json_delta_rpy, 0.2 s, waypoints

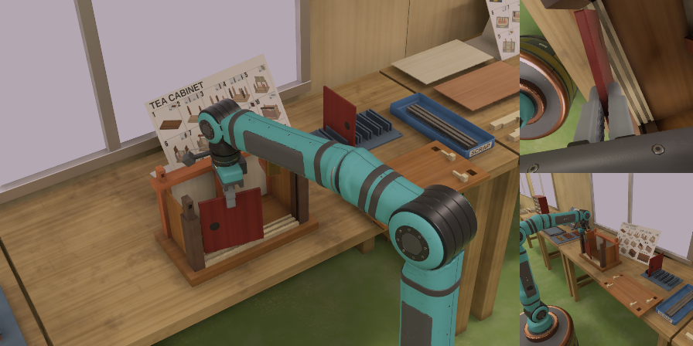R 592 206 993, 0 0 -100, 100 -7 0, 6. Base. Camera -668 596 2042, 75 -28 -59, -38 -92 -5

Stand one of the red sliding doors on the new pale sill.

{"arm": {"position": {"x": 3.4, "y": 8.2, "z": -1.4}, "rotation": {"roll": 0.4, "pitch": -0.1, "yaw": -1.0}, "grip": 0.00}, "base": {"forward": -0.1, "left": 0.1, "turn_left": 0.0}}
